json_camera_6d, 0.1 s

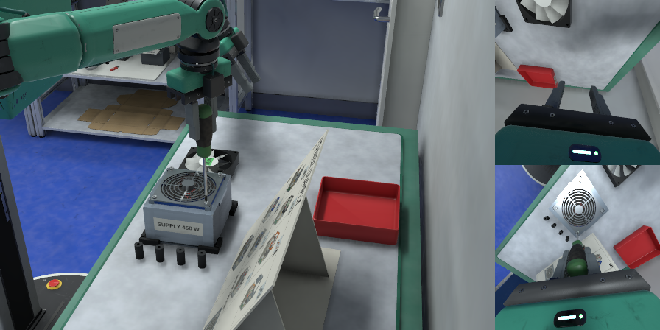R -81 -65 1132, 1 86 52, 70 -38 61, 29. L 8 -193 1471, 55 79 27, 30 -49 82, 50. Base. Camera 795, 0 -86 -52
{"right": {"position": [-0.081, -0.065, 1.132], "rotation": [-0.717, -0.352, 0.601, 0.697, -0.376, 0.611], "gripper": 0.029}, "left": {"position": [0.008, -0.193, 1.471], "rotation": [-0.782, 0.368, 0.503, 0.297, -0.489, 0.820], "gripper": 0.050}, "base": [0.000, 0.000, 0.000]}

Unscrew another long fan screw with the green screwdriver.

{"right": {"position": [-0.081, -0.065, 1.131], "rotation": [-0.327, -0.485, 0.811, 0.945, -0.180, 0.273], "gripper": 0.000}, "left": {"position": [0.008, -0.193, 1.471], "rotation": [-0.783, 0.368, 0.503, 0.297, -0.489, 0.820], "gripper": 0.050}, "base": [0.000, 0.000, 0.000]}
